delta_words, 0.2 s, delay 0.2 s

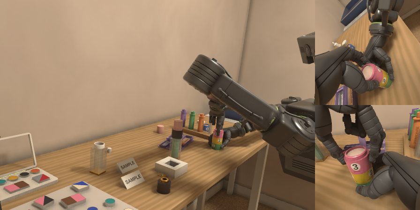R 293 416 1208, -45 62 -65, -83 -1 56, 35, tips 15 16 104, 20 63 105, 5 64 105, -8 36 47, -18 35 43. L 290 357 1206, 0 100 -1, -29 -1 -96, 34, tips 15 -16 104, 20 -64 105, 5 -63 105, -9 -36 47, -18 -35 42. Base. Camera 432, 2 21 98, 100 -10 0

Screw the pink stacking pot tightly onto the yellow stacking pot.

R right 0 tipaway 0 open 3t500499500i500501500m500501500r500500500l501499501 L right 0 tipaway 0 open 3t500501500i500498500m500499500r500500500l501501501 B500500500
